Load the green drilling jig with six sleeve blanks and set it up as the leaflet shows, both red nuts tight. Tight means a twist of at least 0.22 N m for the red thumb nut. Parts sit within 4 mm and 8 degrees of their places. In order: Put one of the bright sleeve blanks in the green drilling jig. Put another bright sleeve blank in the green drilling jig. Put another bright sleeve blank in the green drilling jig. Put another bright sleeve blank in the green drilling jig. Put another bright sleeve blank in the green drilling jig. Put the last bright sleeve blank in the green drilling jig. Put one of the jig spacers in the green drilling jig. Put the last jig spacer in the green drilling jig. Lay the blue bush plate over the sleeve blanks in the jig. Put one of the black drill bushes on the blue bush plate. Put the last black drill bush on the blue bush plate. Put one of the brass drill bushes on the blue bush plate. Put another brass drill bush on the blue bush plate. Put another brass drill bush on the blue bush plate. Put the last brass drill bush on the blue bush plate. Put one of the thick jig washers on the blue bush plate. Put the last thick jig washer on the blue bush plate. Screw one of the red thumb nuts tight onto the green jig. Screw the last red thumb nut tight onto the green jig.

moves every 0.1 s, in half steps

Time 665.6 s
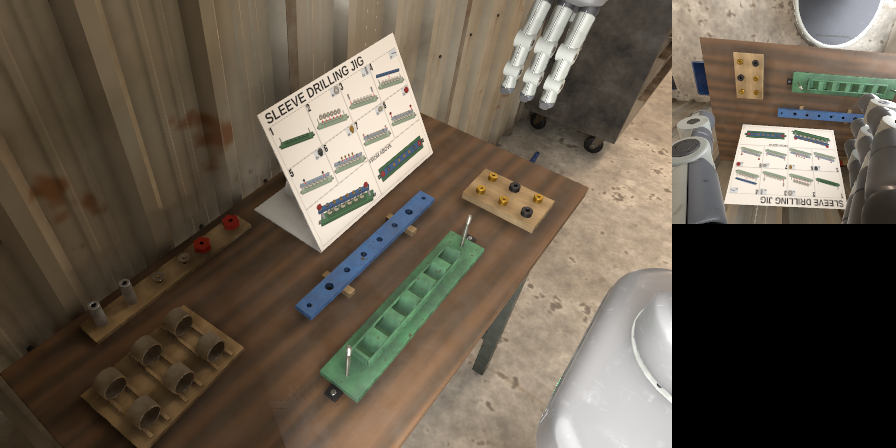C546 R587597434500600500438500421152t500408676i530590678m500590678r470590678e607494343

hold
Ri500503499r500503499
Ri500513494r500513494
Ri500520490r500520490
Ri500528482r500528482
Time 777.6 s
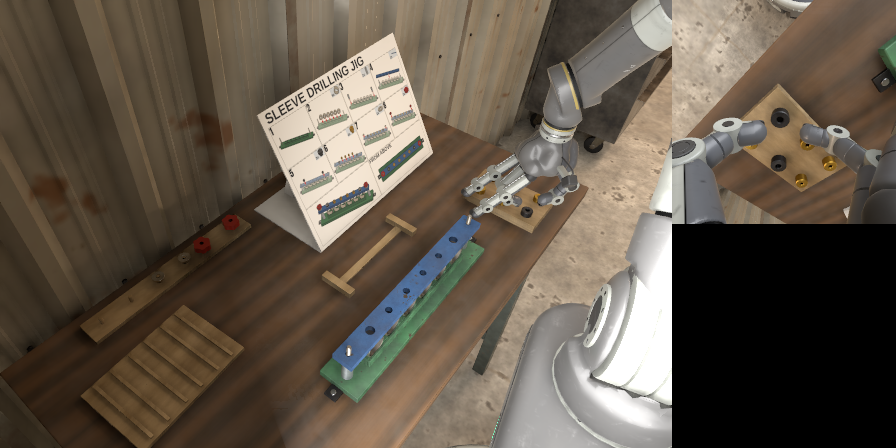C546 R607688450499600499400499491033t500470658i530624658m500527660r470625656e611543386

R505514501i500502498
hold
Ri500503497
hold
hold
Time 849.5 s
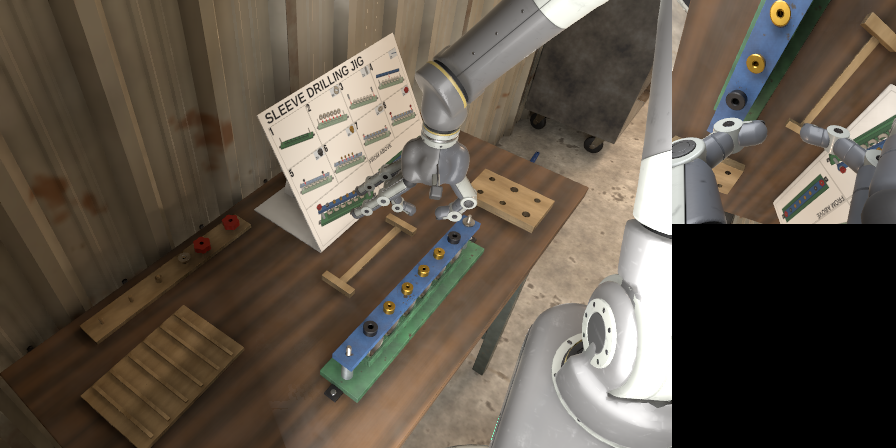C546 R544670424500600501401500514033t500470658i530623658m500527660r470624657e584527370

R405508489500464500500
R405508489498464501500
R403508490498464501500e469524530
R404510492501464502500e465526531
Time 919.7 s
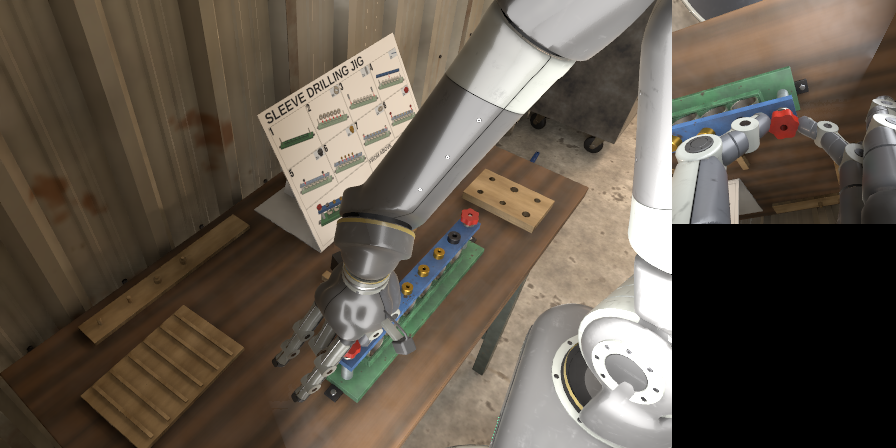C546 R510672356493600506411497454028t500473675i530603673m500524677r470602674e563518341

R500500500502584499500
R500502500500588500500
R498502501500590500500
R498500501500594500500
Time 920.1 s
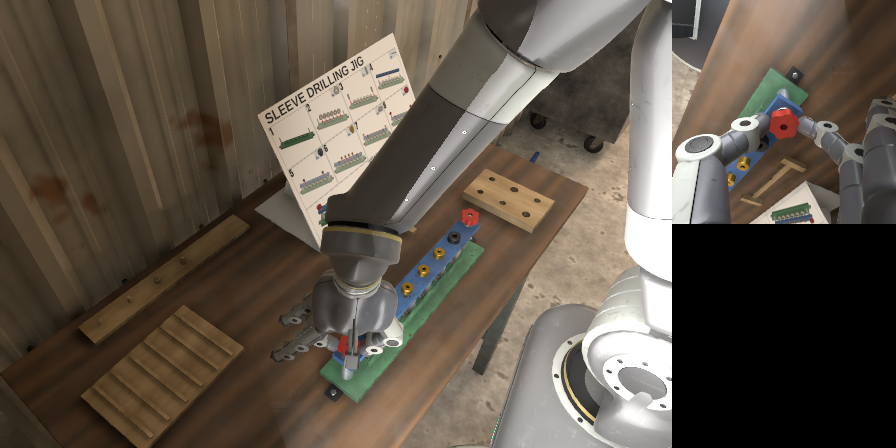C546 R510672356499600509402497521028t500473675i530603674m500524677r470602674e559518337

R498502501500600500500
R498502501500606500500
R499502503502608499500
R499502503502608499500
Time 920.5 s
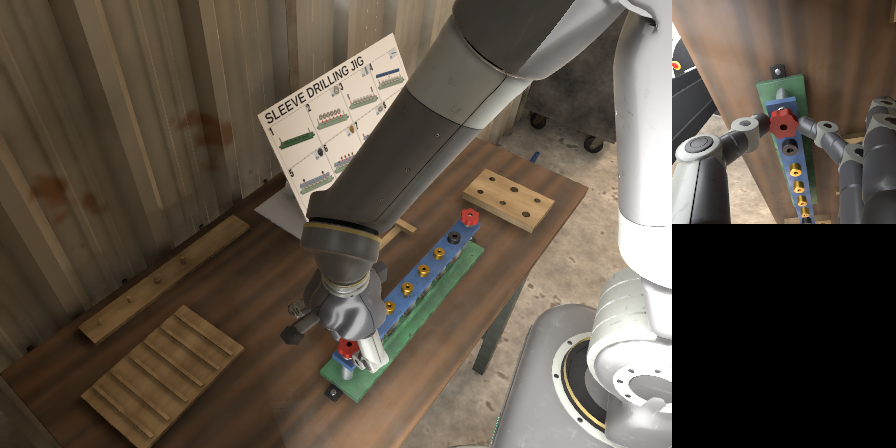C546 R510672357506600508449497586028t500473675i530603674m500524677r470602674e555519335

R499500503500610500500
R501502502500610500500
R502502503500608500500
R502500503500608500500e494502506
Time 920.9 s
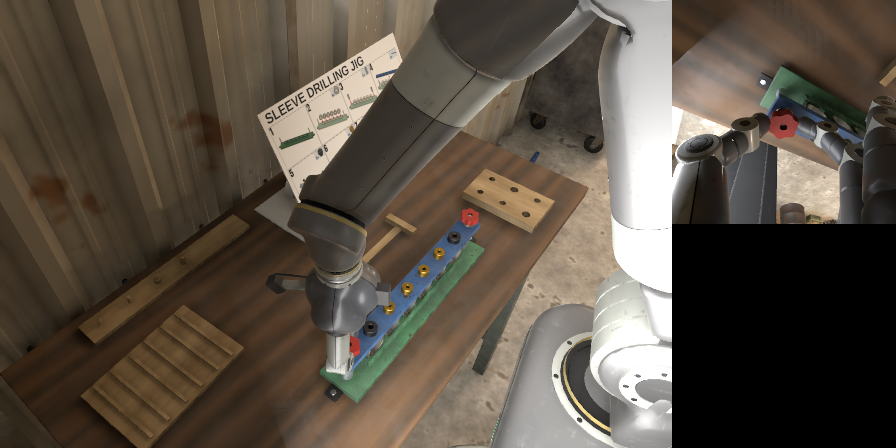C546 R510672357510600500531497595028t500473675i530603674m500524677r470602674e551520335

R502502503501610502500
R504502502500610500500
R503500501500608500500
R503502501500610500500
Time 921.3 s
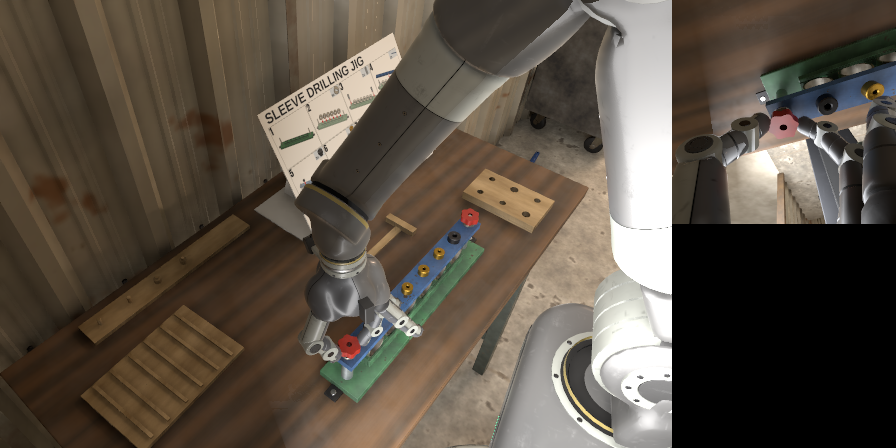C546 R510672357506600493592497538028t500472675i530603674m500524677r470602674e551520335

R503502501500610500500
R503500501502596499500
R503500501502572499500
R502502499500544500500
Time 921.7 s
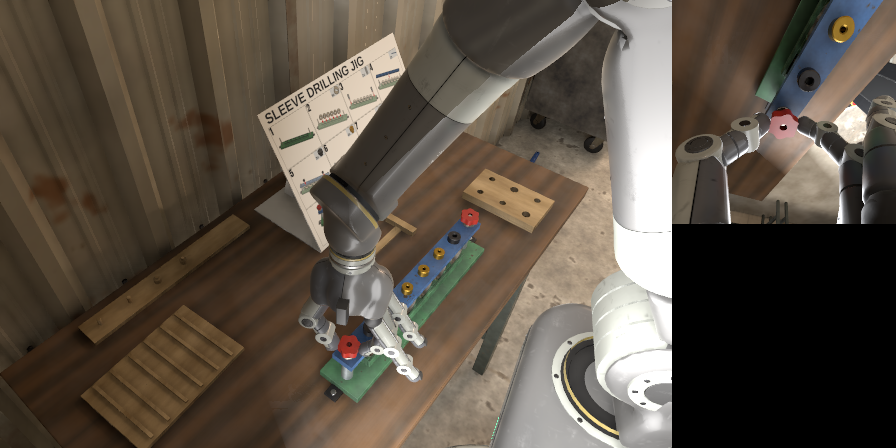C546 R510672357501600491596497474028t500472675i530603674m500524677r470602674e551520333

R502502499500518500500
hold
hold
Rt500509498i500504497m500488497r500505497
R500500500t500503499i500502499m500496499r500502499
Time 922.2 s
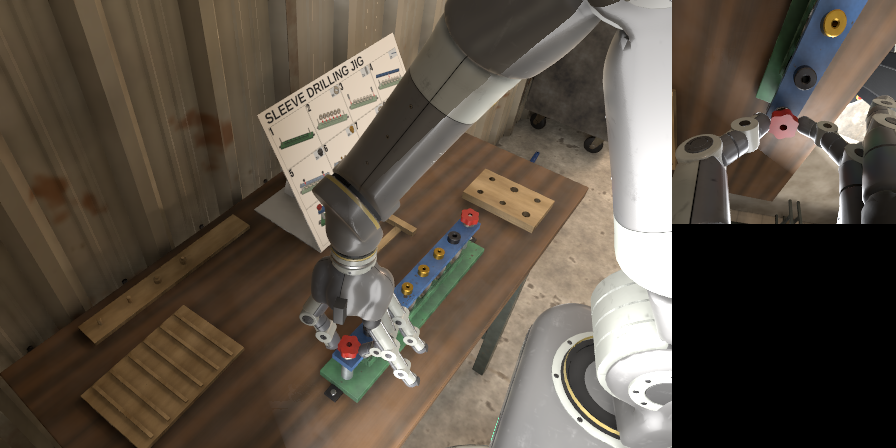C546 R510672357501600491595497469028t500472675i530602674m500524677r470602674e551520332

R500498500500496500500t500499500i500501500m500501500r500501500
R502498499500490500500t500498500m500502500r500499500
R500498500500472500500t500497500m500503500
R500498500500450500500i500499500r500498501
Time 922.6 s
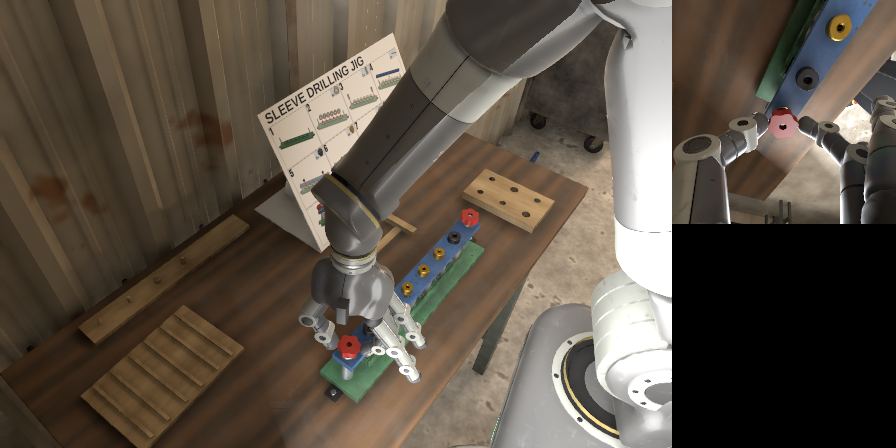C546 R510672357501600491598497480033t500470676i530603674m500526677r470601674e552519332

R500496500500422500500t500498500i500504498m500502500r500501500
R498496501502398499500i500503498
R498498501502388499500i500505497r500503499
R497500499502386499500i500505497m500501500r500507496
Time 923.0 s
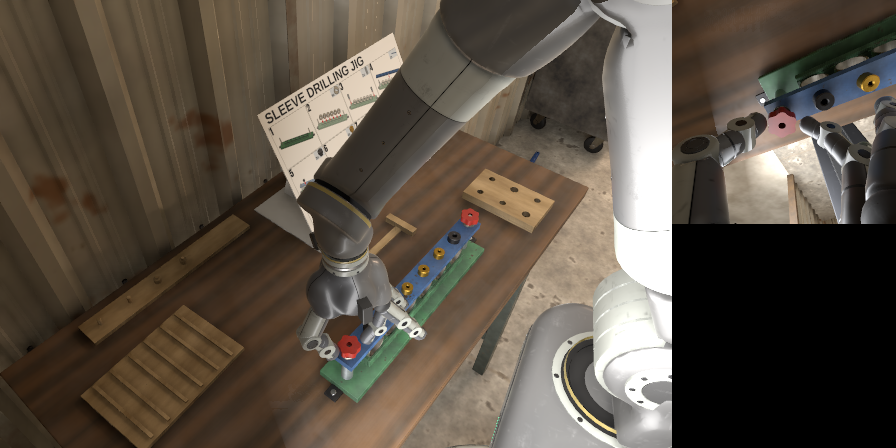C546 R510672357507600495586496550037t500468676i530605672m500528677r470603674e552520333

R499500498501388502500i500504498
R499498498501388502500i500510493m500501500r500512491
R500498500501388502500t500499500i500509493m500502500r500513490
R500500500500388500500i500512490r500513489e517496509
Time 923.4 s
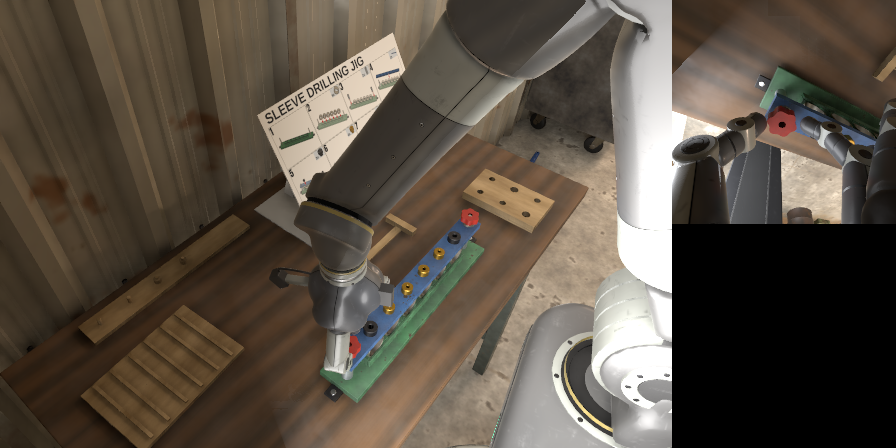C546 R510671357507600503515496599038t500468676i530615666m500529678r470613666e554519334

R499500498500390500500i500509492r500510492
R502498499501394502500i500509492r500506495
R501498497499398503500i500507494r500504497
R502500499498402501500i500506494
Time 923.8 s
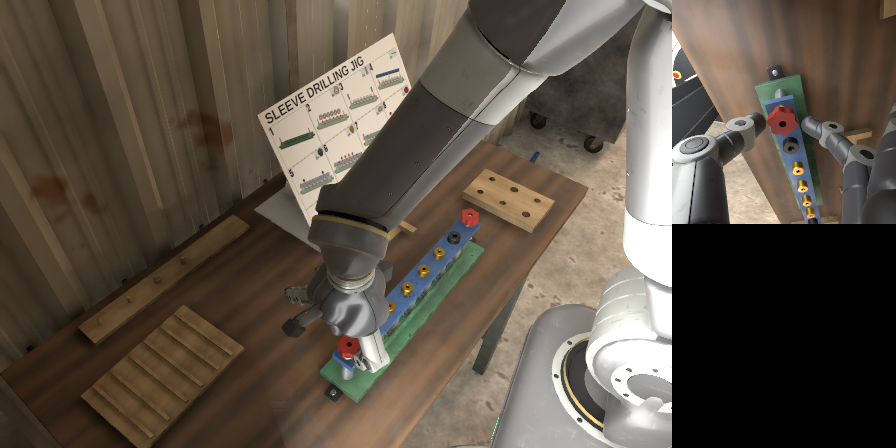C546 R510671357501600507437495577040t500467676i530619662m500531678r470624658e558518335

R500500500498408501500i500503497r500501499
R500500500498412501500i500505496
R500500500498414501500i500503497
R501500502498416501500i500503497
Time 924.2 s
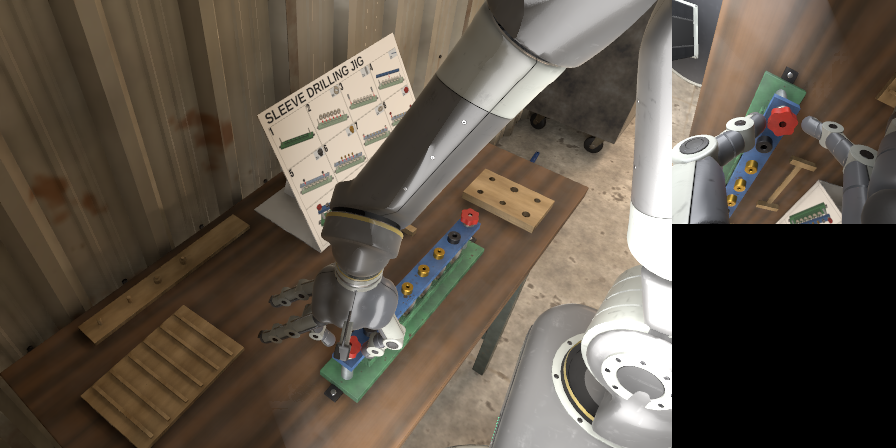C546 R510671357496600505402495518040t500467676i530620661m500531678r470624657e561517337

R501500502498416501500i500505496
R502500499497416499500i500503497
R502500499497414499500i500506494
R501500502498414501500
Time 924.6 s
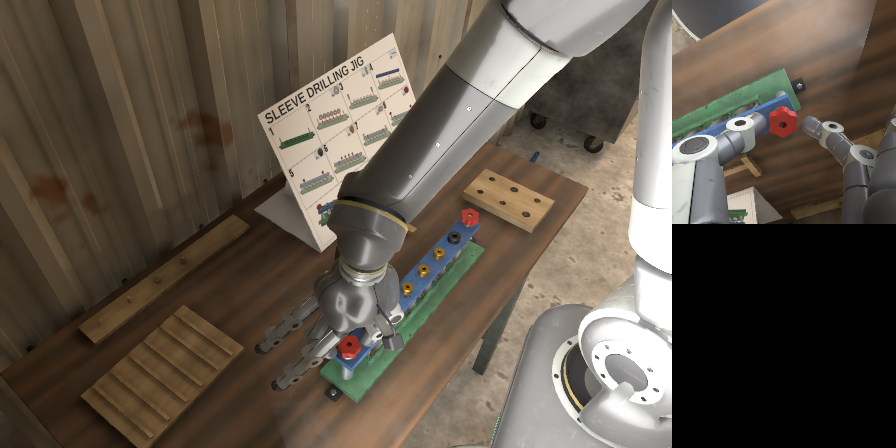C546 R510671356494600500412495453040t500467676i530619662m500531678r470625657e564518342

R501500502498412501500i500503497e513506537
R500500500497408499500
R499500503499404498500
R498500501499402498500i500507494
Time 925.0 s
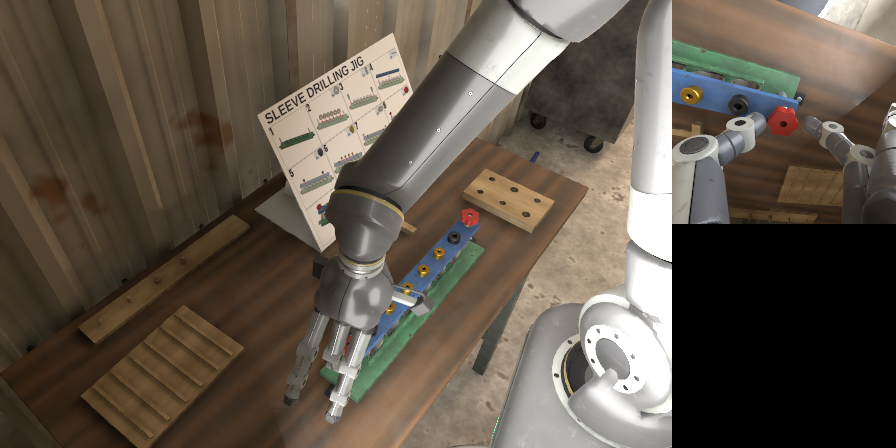C546 R510671357496600495465494407040t500467676i530617663m500531678r470625657e566519350

R500500500499398498500
R500500500499394498500
R500502500499390498500
R498504501499388498500
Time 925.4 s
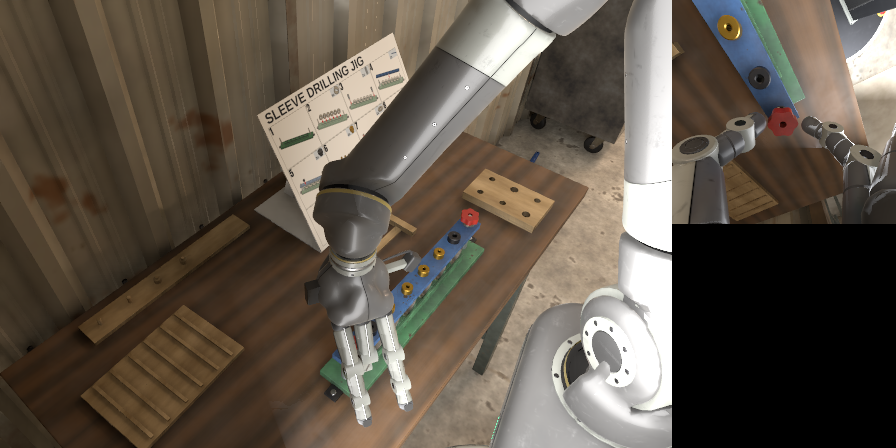C546 R510671357502600494545493411040t500467676i530624657m500531678r470625657e567522359

R500504500501392497500
R500502500501412497500
R500502500502440499500
R500502500500470500500
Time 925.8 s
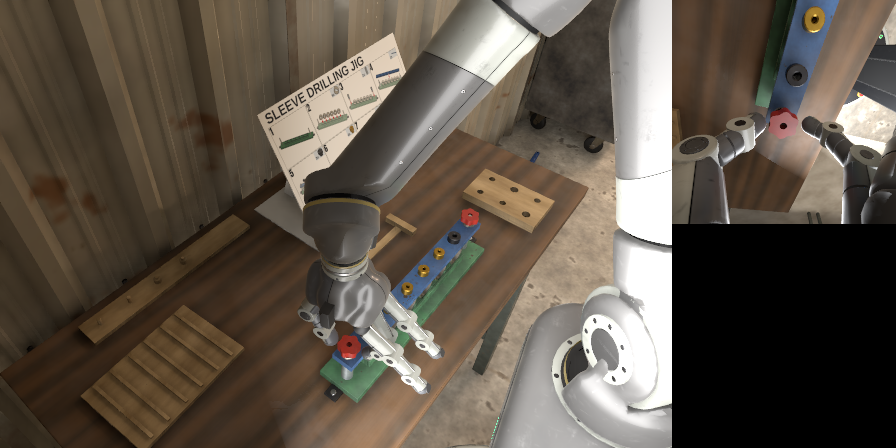C546 R510672357507600497591493460040t500467676i530625657m500531678r470625657e567525365

hold
hold
Rt500504500m500497500
R500500500500504500500t500505500m500496500
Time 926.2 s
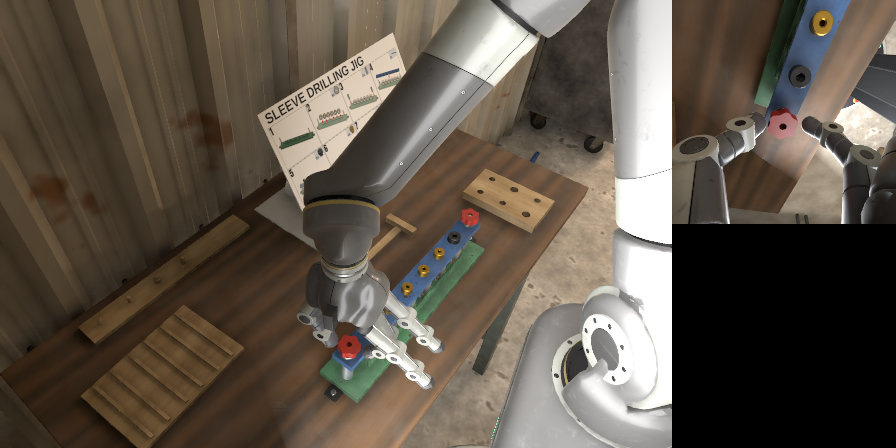C546 R510672357507600497593493463040t500467676i530625657m500530678r470625657e566526365

R500500500500510500500
R500500500500514500500t500505500m500496500
R500500500500524500500t500499500m500496501
R500500500500536500500
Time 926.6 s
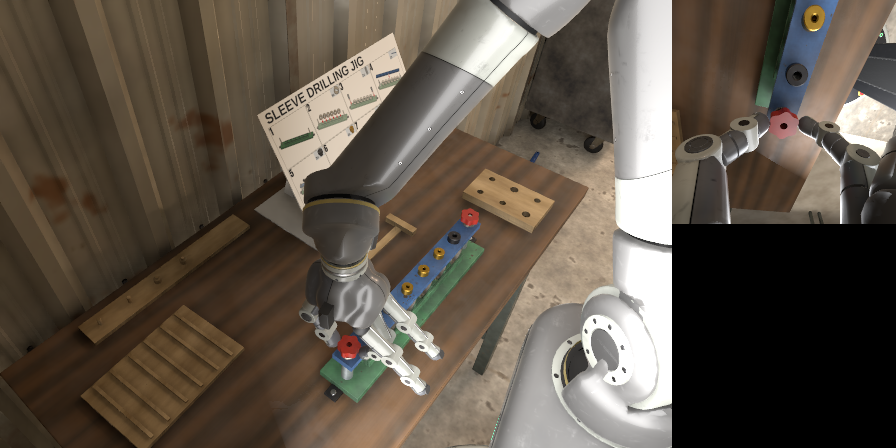C546 R510672357506600496587493452032t500471676i530625657m500526678r470625657e566525364

R503500501500552500500t500503499m500498499
R501500502502570499500t500509498i500497502m500492497r500495504
R500500500502588499500t500513496i500493506m500485494r500493506
R499500498500602500500t500513496i500490508m500484494r500493506
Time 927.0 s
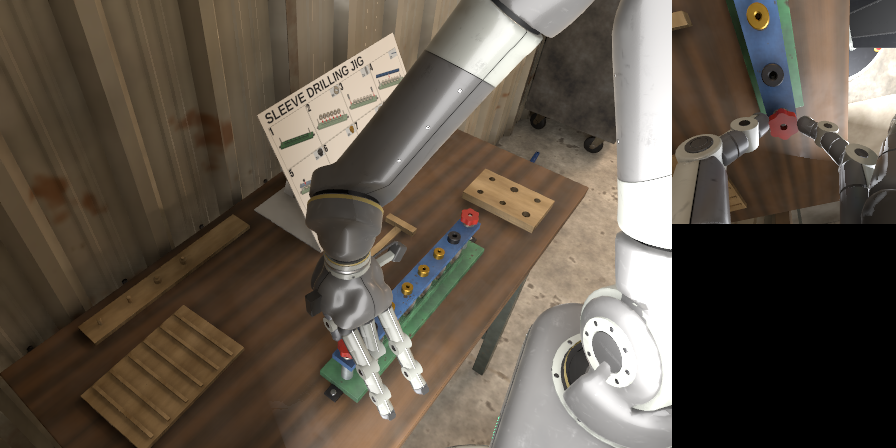C546 R510672357504600494551493414029t500472676i530620661m500525678r470621660e565523360

R500498500501608502500i500492506m500483494r500492506
R500498500501606502500i500494504r500492506
R499498498500606500500i500497502r500492506
R499498498500608500500r500492505
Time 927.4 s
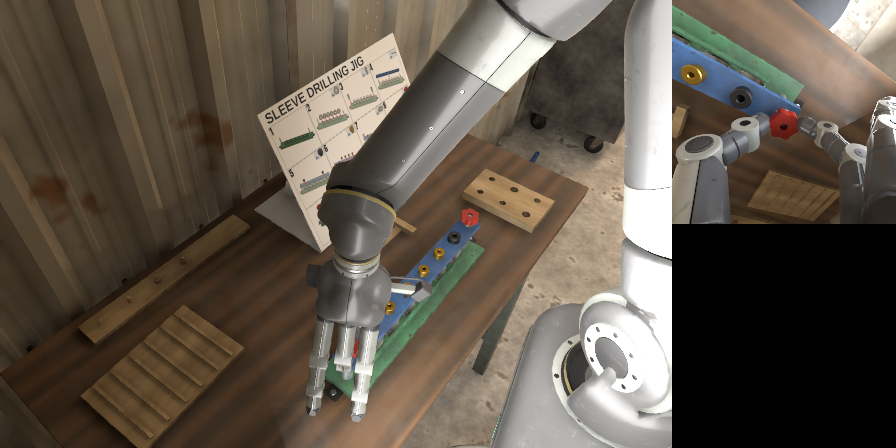C546 R510672357498600493470493405028t500473675i530606671m500524677r470612667e565520353

R500498500500604500500r500492505
R498498501500598500500i500503498r500492505
R498498501500594500500r500492505
R498498501500590500500r500492504
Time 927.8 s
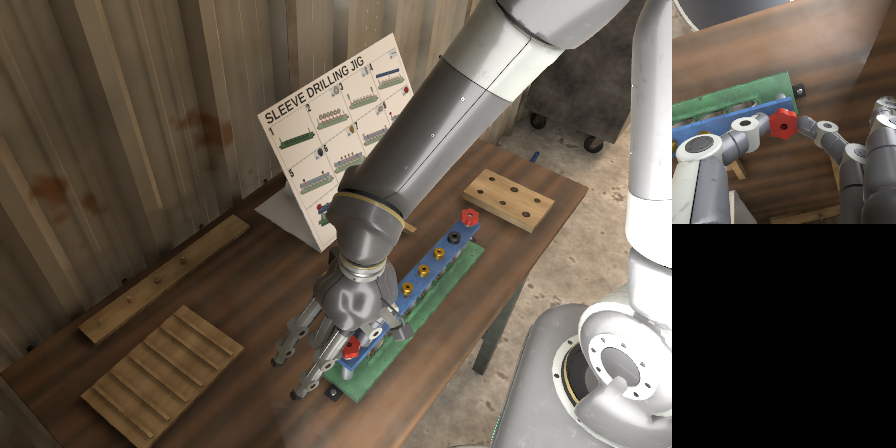C546 R510672357494600497411493454028t500473675i530605672m500524677r470603673e563519345

R498498501500590500500
R498498501503588501500
R498500501503586501500i500502498r500497501
R499498503500586500500
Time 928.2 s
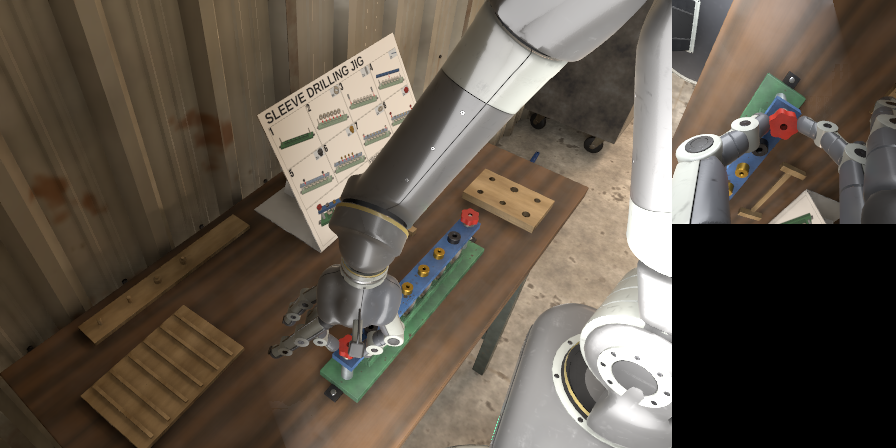C546 R510672356493600502403493521028t500473675i530605672m500524677r470597675e561518339

R499498503500586500500
R499500503500586500500
R501498502502586499500
R501498502502586499500
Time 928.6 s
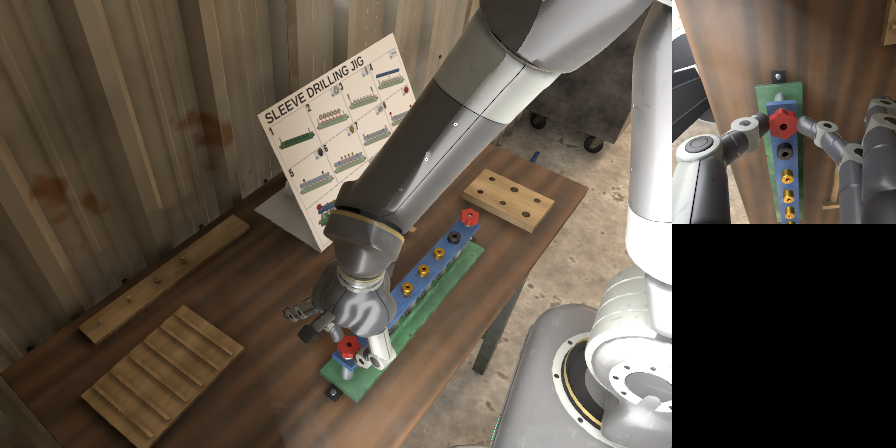C546 R510672357496600505437493578028t500473675i530602674m500524677r470595676e558518335

R501500502500588500500
R501500502500592500500
R501498502502596499500
R501498502502600499500
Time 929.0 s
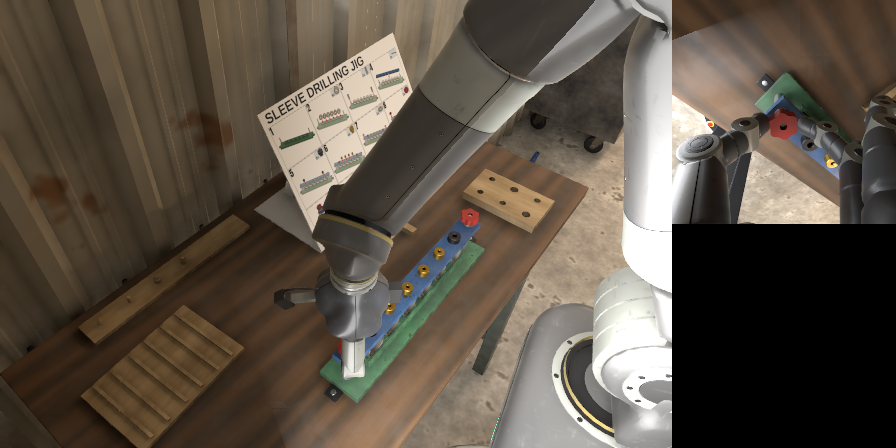C546 R510672357501600507504493600028t500472675i530602674m500524677r470595676e555518331

R503500501502604499500
R503500501500606500500e488504496
R503500501500606500500
R503498501502608499500
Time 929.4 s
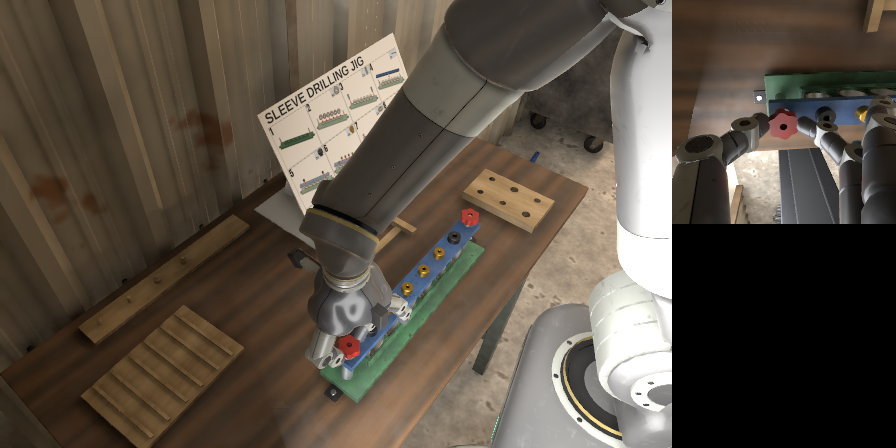C546 R510672357505600504576493565028t500472675i530602674m500524677r470595676e552519330

R503500501502608499500
R502500499500608500500
R502498499500594500500
R502500499500572500500
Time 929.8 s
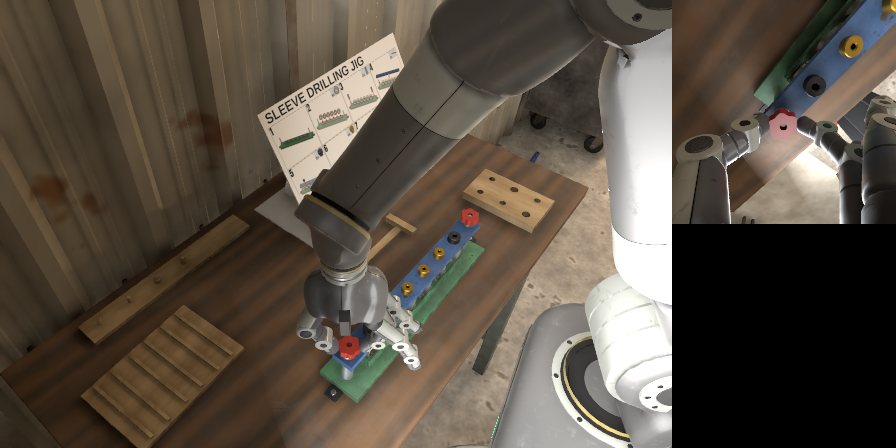C546 R510673357507600499599493490028t500472675i530602674m500524677r470595676e549520327

R502498499500544500500
R502498499500518500500
hold
hold
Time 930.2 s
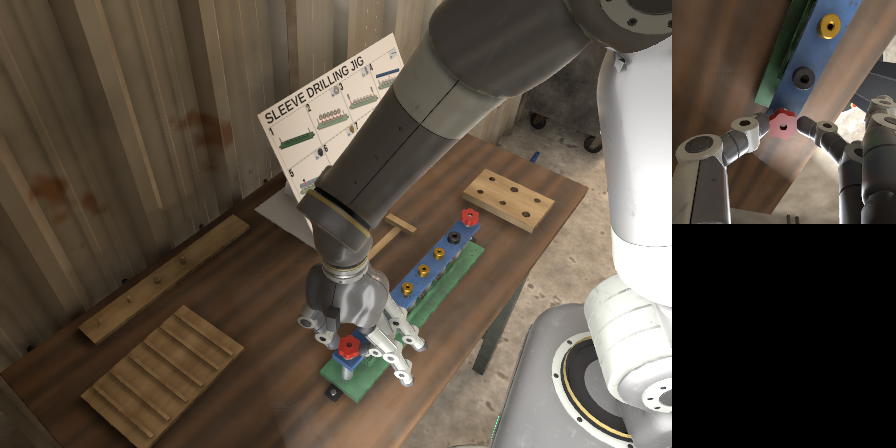C546 R510673357506600498595493469028t500472675i530602674m500524677r470595676e549520327

Rt500509498i500505497m500488496
Rt500503499i500502499m500496499
R502496499499496498500t500499500i500501500m500501500
R502496499500490500500t500498500m500502500
R500496500500472500500t500497500m500503500
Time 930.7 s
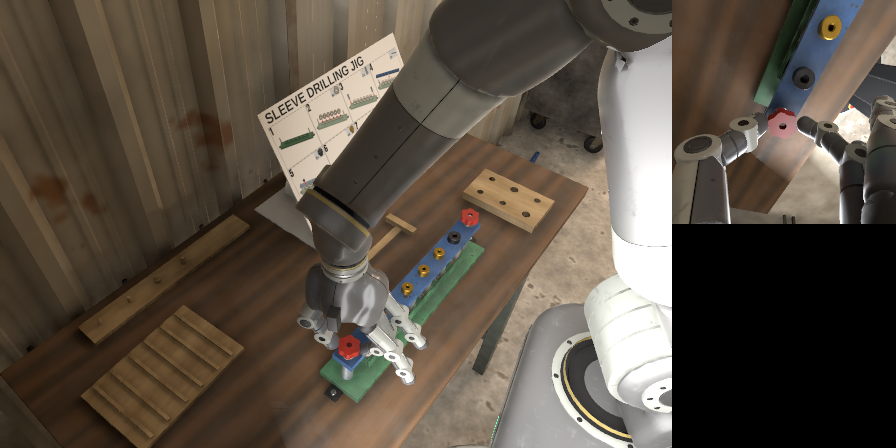C546 R510672357507600498596493473032t500470676i530602674m500526678r470595676e549520327

R500496500500450500500i500499501m500503500
R500496500500422500500t500498500i500503498m500503500r500505497
R499496498500398500500i500504498
R500498500500388500500i500509494m500502500r500512494
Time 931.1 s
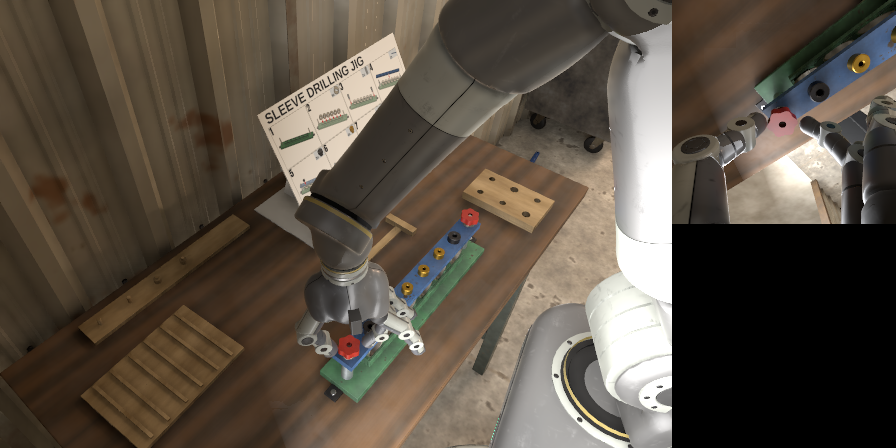C546 R510671357507600502595493530037t500468676i530602674m500529678r470598674e551519328

R500500500500388500500i500511493r500514492
R500500500500390500500i500514489r500515491
R500500500500392500500i500512491m500501500r500514490
R502500499500396500500r500511492
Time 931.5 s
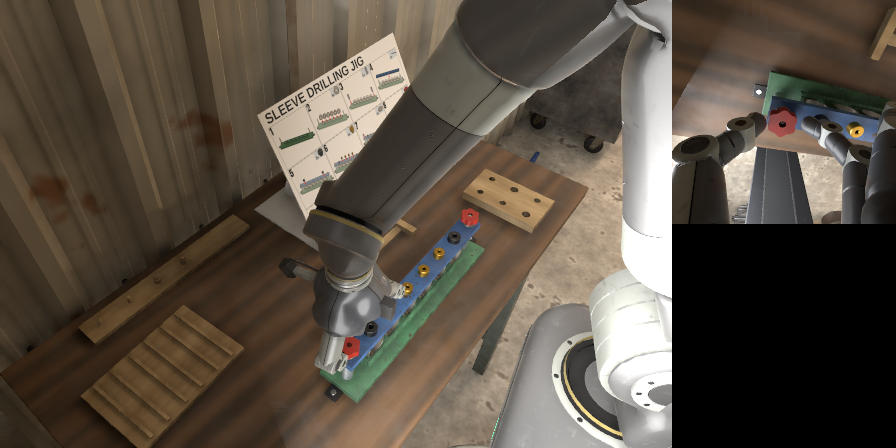C546 R510671357503600507538492592039t500467676i530614666m500530678r470614665e555518330

R500500500498400501500i500509493r500509493
R499498503498404501500i500508493r500506495
R501500502500410500500i500505495r500504497
R502500499500412500500i500503497
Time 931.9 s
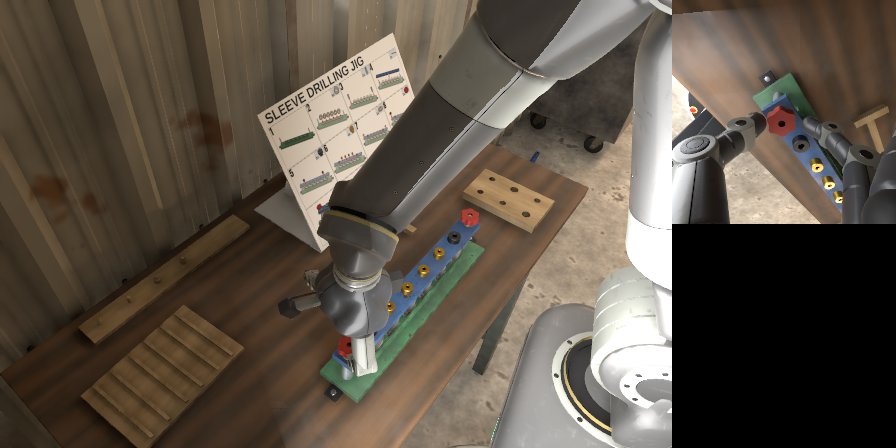C546 R510671357497600507465493593039t500467676i530623658m500530678r470624658e558517332

R500500500499412498500
R500500500499412498500
R500500500498414501500
R500500500498416501500
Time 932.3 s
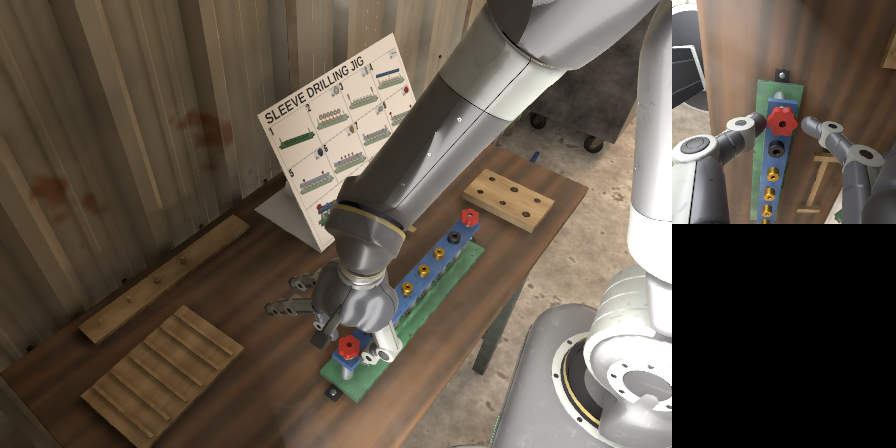C546 R510671357495600504418493557039t500467676i530624657m500530678r470625657e561517336

R500500500500416500500
R500500500500416500500
R501500502500414500500
R501500502499412498500
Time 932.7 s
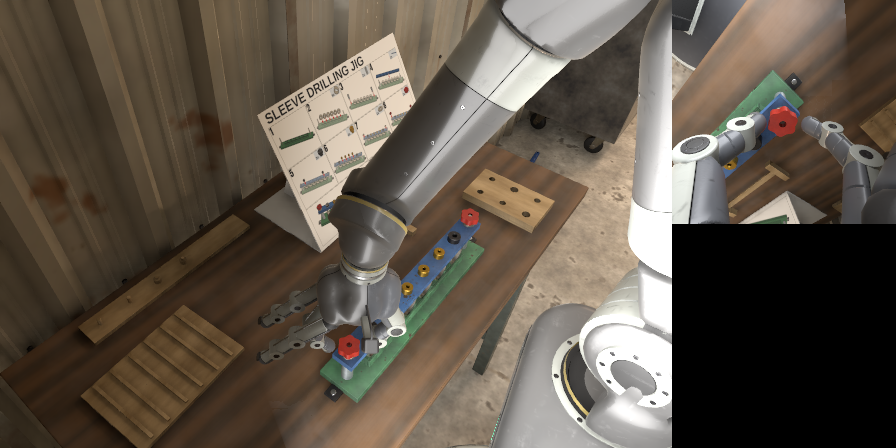C546 R510671357493600500400493494039t500467676i530624657m500530678r470625657e562517340

R500500500499410498500e511506533
R498500501498408501500
R501500502498404501500
R500500500500398500500
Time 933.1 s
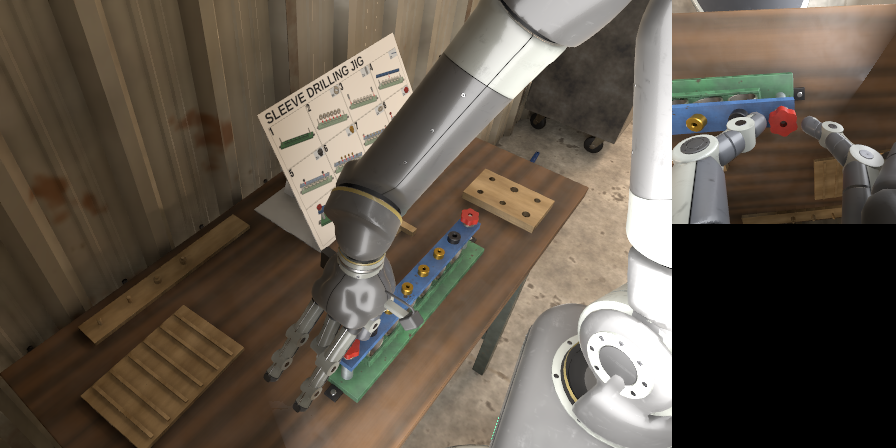C546 R510671357495600495429493430039t500467676i530624657m500530678r470625657e564519347

R499500498500394500500
R500500500499390498500
R501500502499388498500
R498502501500388500500
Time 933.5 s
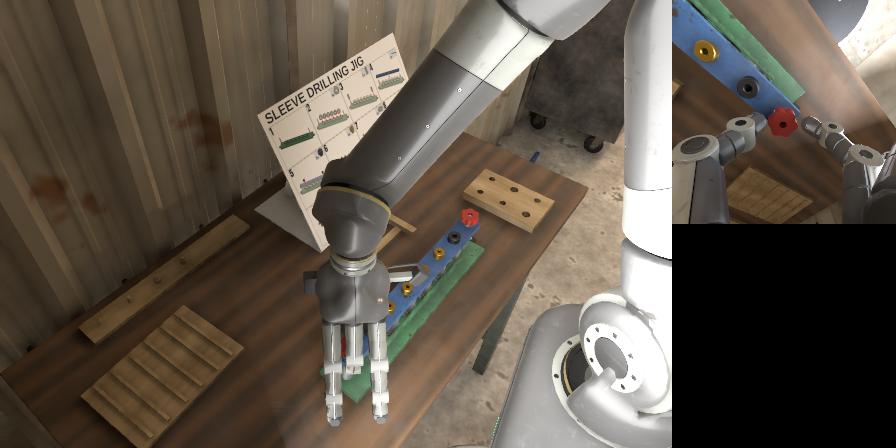C546 R510671357502600493517493402039t500467676i530624657m500530678r470625657e565521354

R500504500500388500500
R502504499500388500500
R500504500500404500500
R500502500500430500500
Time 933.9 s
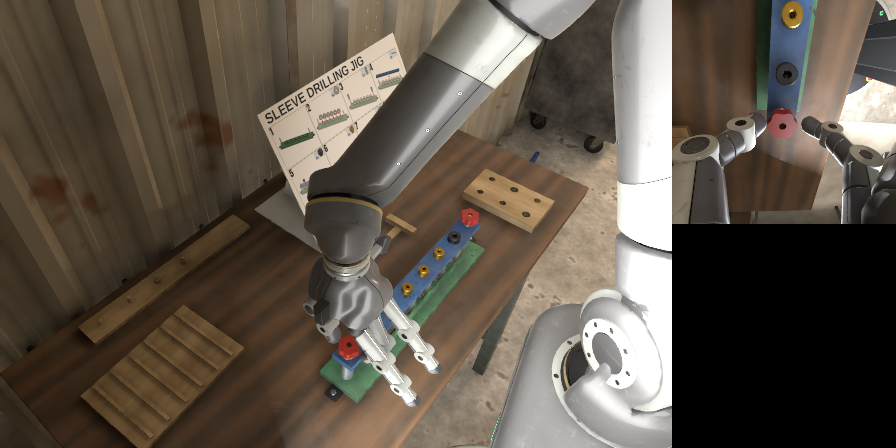C546 R510672357506600496584493446039t500467676i530624657m500530678r470625657e565524361

R499502498500460500500
R500502500500486500500
R500500500500498500500
hold
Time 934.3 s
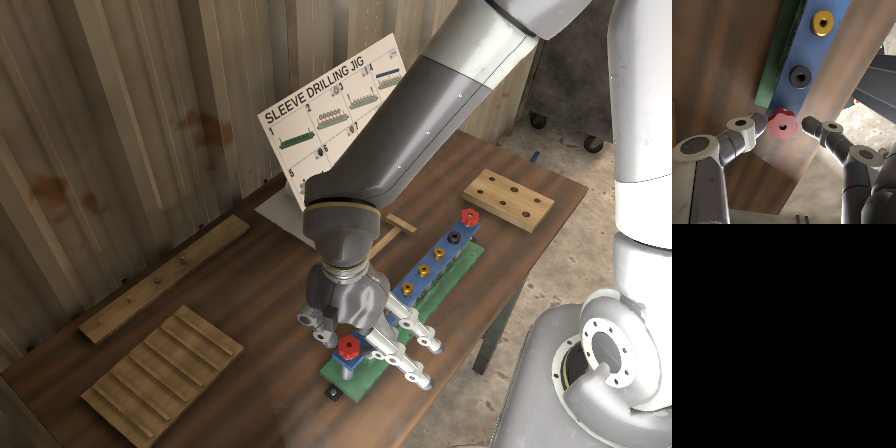C546 R510672357507600498593493463039t500467676i530624657m500530678r470625657e565525362

Rt500501500
Rt500505500m500496500
R500498500500504500500
R500498500500508500500t500505500m500496500
R500500500500510500500t500500499m500496501
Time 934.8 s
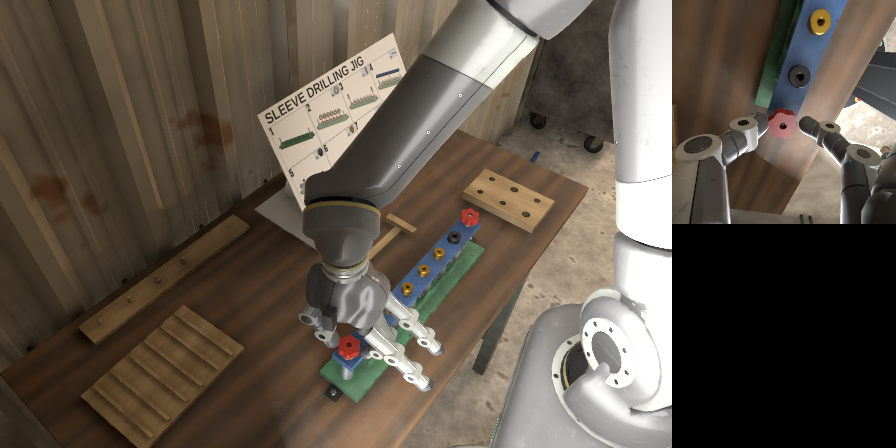C546 R510672357507600498591493460033t500470676i530624657m500527678r470625657e565524362

R500500500500518500500t500500499m500496500
R500500500500530500500m500495500
R500500500500546500500t500504500m500496499
R500500500500564500500t500508498i500495504m500490496r500497503
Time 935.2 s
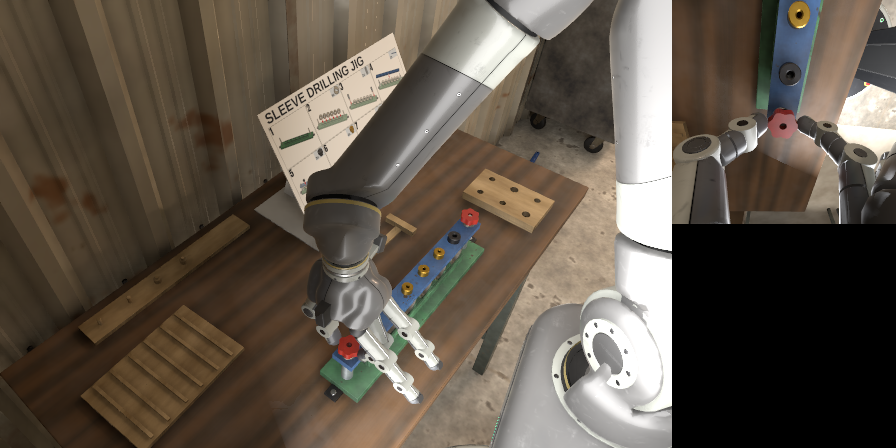C546 R510672357506600496579493439032t500470676i530624657m500525678r470625657e565524360

R500500500500582500500t500513497i500493506m500484494r500493506
R500500500500596500500i500493506m500483493r500492506
R500498500500604500500t500512496i500492506m500483494r500492506
R500498500500608500500i500492506r500492506
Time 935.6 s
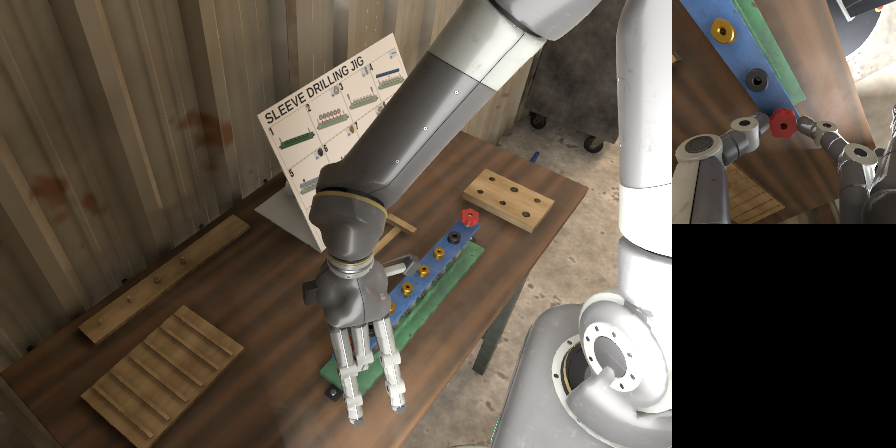C546 R510672357502600493520493402029t500472676i530617663m500524678r470616664e564522355

R500500500500608500500i500492506r500492505
R500500500500608500500i500492505r500492505
R500498500500606500500i500492505r500492505
R500498500500600500500t500511497i500492505r500492505
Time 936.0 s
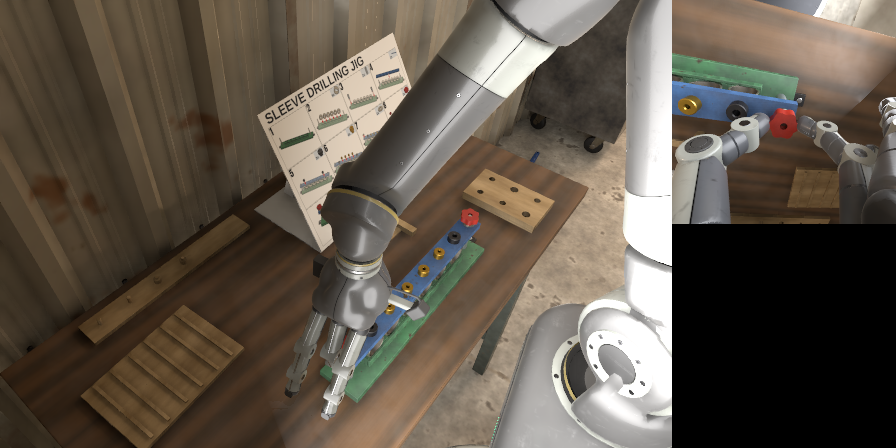C546 R510673357497600494448493415029t500472675i530608669m500524678r470608669e563520348

R500500500500596500500i500492505r500492505
R500500500500594500500i500492504r500492504
R500498500502594499500i500495502
R500498500502590499500
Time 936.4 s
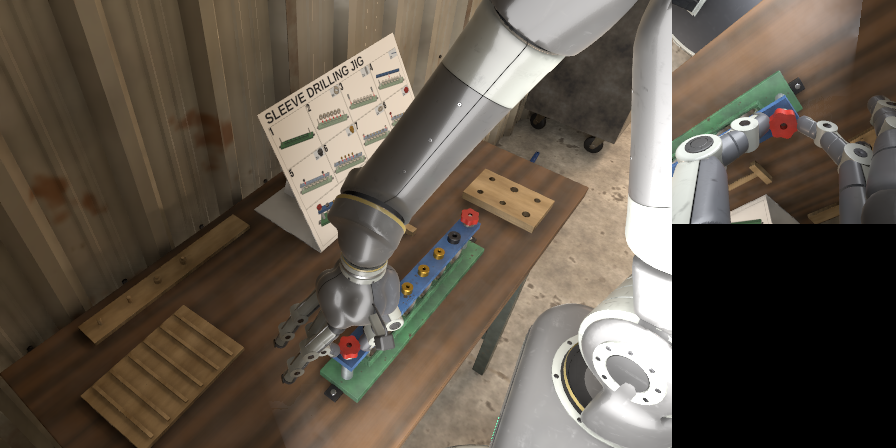C546 R510672357494600499402493482029t500472676i530598675m500524678r470598675e562518342

R500500500500586500500i500497501r500496501
R501500502500586500500
R501498502500586500500
R500498500503586501500
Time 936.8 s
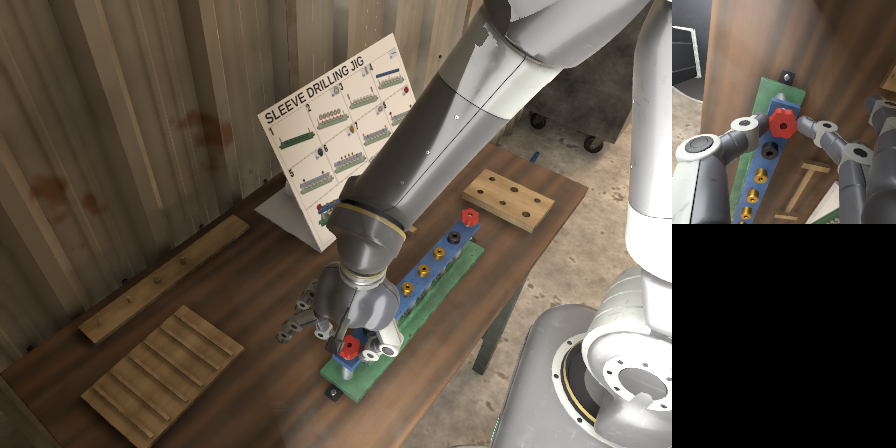C546 R510673357494600503412494548029t500472676i530596676m500524678r470594676e560518337

R501500502502586499500
R501500502500586500500
R501500502500590500500
R501498502502592499500
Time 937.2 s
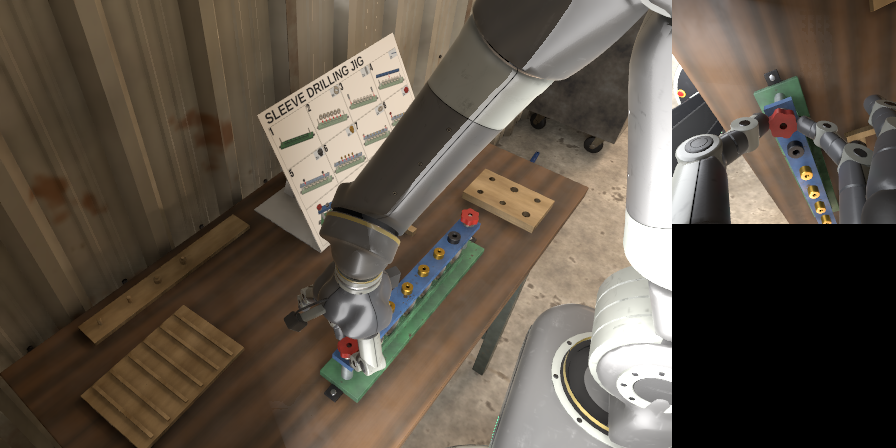C546 R510673357497600506463494592029t500472676i530595676m500524678r470594676e557518333

R501500502502594499500
R501500502501598502500
R501500502500602500500
R501500502502606499500
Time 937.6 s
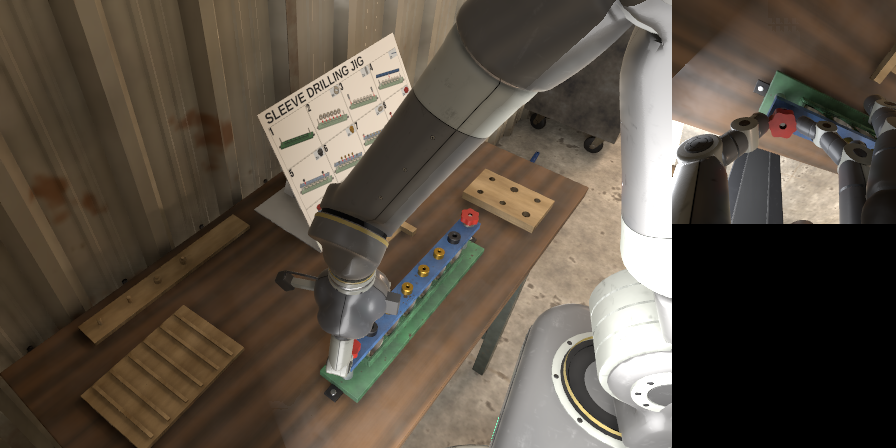C546 R510673357502600506537494593029t500472676i530595676m500524678r470594676e553519329

R503500501502608499500
R502500499500608500500
R503500501500608500500
R503500501502608499500
